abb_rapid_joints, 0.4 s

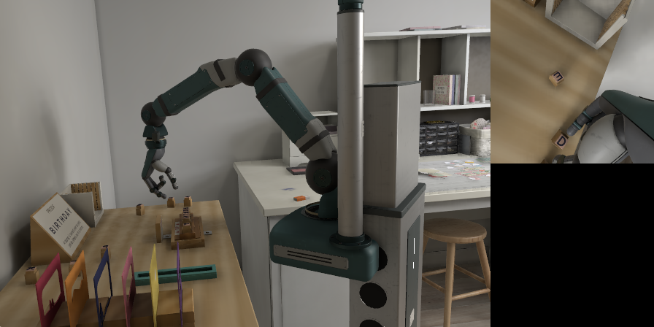R joints -8 29 87 64 -17, 550 74 874, -55 -25 -80, 73 33 -60, 19, tips 15 24 124, 15 71 125, 6 43 74. Torso joints 468. Base. Camera -362 1054 1204, 53 -83 -19, -85 -53 -4
MoveAbsJ [-8.0,28.9,87.1,63.9,-16.5], vmax, fine, tool0;
g_MoveTo 18.5;
Set_thumb [14.7,23.6,123.9];
Set_index [15.4,70.8,125.2];
Set_middle [6.3,43.4,73.9];
Set_torso [468.0];
Set_base [0.0,0.0,0.0];

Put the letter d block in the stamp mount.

MoveAbsJ [-8.1,30.8,89.5,59.6,-16.0], vmax, fine, tool0;
g_MoveTo 18.6;
Set_thumb [14.8,23.4,123.9];
Set_index [15.2,70.1,125.2];
Set_middle [6.3,43.5,74.2];
Set_base [-0.1,0.0,0.0];
